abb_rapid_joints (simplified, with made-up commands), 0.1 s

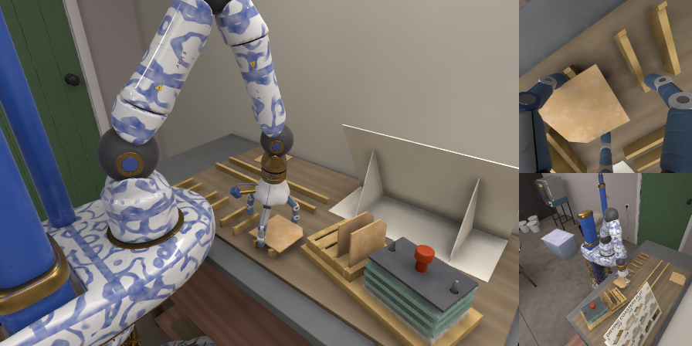R joints 24 28 -1 138 25 19 -78, 337 -96 825, 0 14 -99, 87 48 7, 123, tips 0 -70 147, 59 34 147, -61 36 146. Torso joints 538. Base. Camera -169 -596 1360, 61 64 -47, 71 -71 -4
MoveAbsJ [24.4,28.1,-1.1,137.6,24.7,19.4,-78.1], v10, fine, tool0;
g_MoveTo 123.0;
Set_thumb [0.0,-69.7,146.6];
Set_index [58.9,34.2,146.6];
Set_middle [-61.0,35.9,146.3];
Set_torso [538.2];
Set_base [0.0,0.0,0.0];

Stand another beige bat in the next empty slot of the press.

MoveAbsJ [24.5,28.1,-1.1,137.5,24.7,19.4,-78.2], v10, fine, tool0;
g_MoveTo 120.3;
Set_thumb [0.0,-74.6,146.6];
Set_index [54.9,31.2,146.6];
Set_middle [-63.0,35.9,146.2];
Set_base [0.1,-0.1,0.0];
